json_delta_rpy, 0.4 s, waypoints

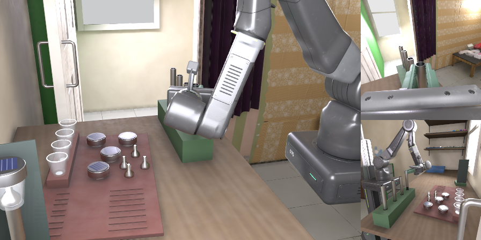R 444 -140 205, -29 -95 -8, -96 29 0, 19. Camera 628 818 527, -14 -91 -39, -99 14 1

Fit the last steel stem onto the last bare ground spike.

{"arm": {"position": {"x": 0.2, "y": 0.2, "z": -20.7}, "rotation": {"roll": 0.1, "pitch": 0.0, "yaw": 0.0}, "grip": 0.00}}
